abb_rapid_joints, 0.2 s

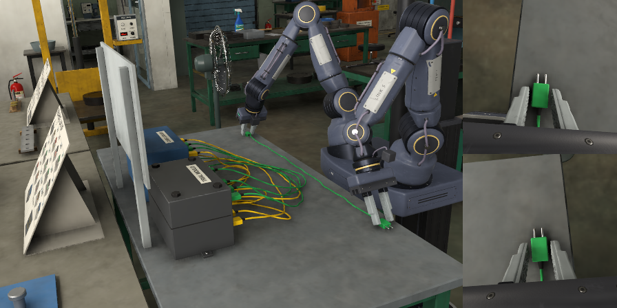R joints 10 12 -19 123 -70 42 117, 321 -471 868, 1 -50 -87, -100 0 0, 29. L joints -25 16 -35 131 -63 47 131, 318 367 868, 0 50 -86, 100 0 0, 29. Torso joints 453. Camera 1033 1238 1456, -33 -88 -35, -93 37 -6
T_ROB_R: MoveAbsJ [9.7,12.3,-18.7,123.3,-70.0,41.8,116.6], vmax, fine, tool0;
T_ROB_R: g_MoveTo 28.8;
T_ROB_L: MoveAbsJ [-24.6,16.5,-35.2,131.3,-62.7,46.5,131.2], vmax, fine, tool0;
T_ROB_L: g_MoveTo 28.8;
Set_torso [452.5];

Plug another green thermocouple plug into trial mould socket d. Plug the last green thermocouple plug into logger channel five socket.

T_ROB_R: MoveAbsJ [9.7,12.3,-18.7,123.3,-70.0,41.8,116.5], vmax, fine, tool0;
T_ROB_R: g_MoveTo 0.0;
T_ROB_L: g_MoveTo 0.0;
